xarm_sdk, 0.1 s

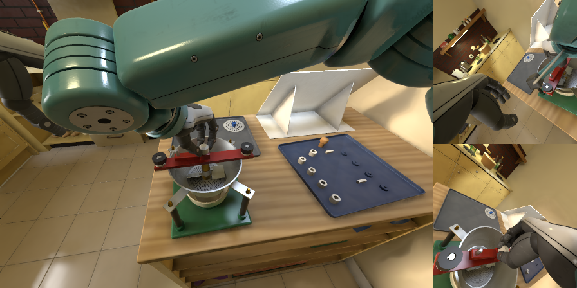R 418 45 1068, 8 -10 -99, 86 -50 12, 7, tips 13 38 123, 24 55 124, 5 64 125. L 382 244 1163, 0 -1 -100, -99 14 0, 36, tips 15 -21 124, 24 -72 125, 7 -72 125. Base. Camera 179 3 1299, 74 2 -67, 3 -100 0
right.set_servo_cartesian([418.0, 44.6, 1067.6, 173.2, 2.7, 59.7])
right.set_gripper_position(59)
right.move_thumb(13.5, 37.9, 122.8)
right.move_index(23.5, 54.9, 123.7)
right.move_middle(5.3, 64.1, 125.4)
left.set_servo_cartesian([382.2, 243.8, 1163.1, -179.8, -0.3, -98.0])
left.set_gripper_position(315)
left.move_thumb(15.5, -21.4, 124.1)
left.move_index(23.7, -71.8, 125.1)
left.move_middle(6.5, -72.0, 125.2)
base.move(0.0, 0.0, 0.0)

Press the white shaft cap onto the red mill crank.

right.set_servo_cartesian([418.9, 43.8, 1065.5, 176.3, 1.5, 59.8])
right.set_gripper_position(0)
right.move_thumb(18.0, 60.6, 112.8)
right.move_index(21.7, 47.6, 120.7)
right.move_middle(5.3, 48.2, 119.1)
left.set_servo_cartesian([382.8, 243.8, 1162.6, -179.8, -0.3, -98.0])
left.set_gripper_position(314)
left.move_thumb(15.9, -21.4, 124.1)
left.move_index(23.6, -71.9, 125.0)
left.move_middle(5.8, -72.3, 125.3)
base.move(0.0, -0.2, 0.0)
